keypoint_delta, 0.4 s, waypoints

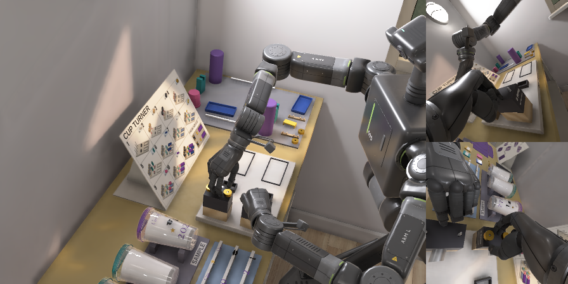R 94 1101 1132, 0 100 0, -72 0 -70, 30, tips 15 24 125, 24 70 126, 7 70 125, -10 40 66, -21 39 59. L 192 1109 1065, -4 84 54, 9 54 -83, 0, tips 21 -44 80, 18 -44 123, 6 -43 75, -10 -40 67, -22 -39 60. Base. Camera 2029, 3 63 77, 100 -6 0

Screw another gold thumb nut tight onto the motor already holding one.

R527500473497500498503501504t499500499i500500499m500500500r500500500l500500499 L500512500500502496500502496t500500500i503511495m500500501r500500501l500500501 B500500500
